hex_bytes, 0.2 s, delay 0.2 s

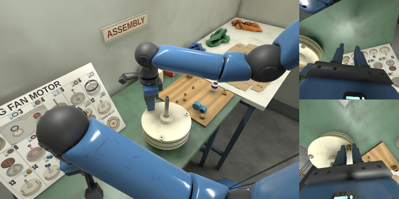R -15 496 466, 1 100 1, -18 0 98, 21. L -150 442 192, -4 99 14, -96 0 -27, 34. Base. Camera 618, -2 71 71, 100 3 0

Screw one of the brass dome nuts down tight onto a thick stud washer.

8058068067EF8062A8C67800800800800800800A3F800800800
